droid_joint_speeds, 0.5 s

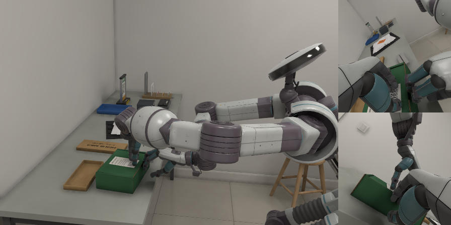R joints 114 3 -99 108 -5 -100 97, 705 278 52, 69 7 -72, 72 7 69, 25, tips 21 35 153, 30 80 155, 6 82 155. L joints 147 58 -115 94 -55 53 136, 778 280 94, -1 0 -100, -40 92 0, 28, tips 21 -34 153, 29 -82 155, 6 -82 154. Torso joints 281. Base. Camera 229 1531 764, 29 -90 -32, -95 -31 3

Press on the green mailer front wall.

[0.14, 0.28, 0.19, 0.35, 0.29, 0.08, -0.16, 0.77, 0.000, 0.000, 0.000, 0.000, 0.005, 0.000, 0.000, -0.001, -0.001, 0.15, 0.24, 0.03, 0.05, -0.03, -0.05, 0.18, 0.74, 0.000, 0.003, 0.000, 0.000, -0.003, 0.000, 0.000, -0.002, 0.000, 0.001, 0.000, 0.000, 0.000]
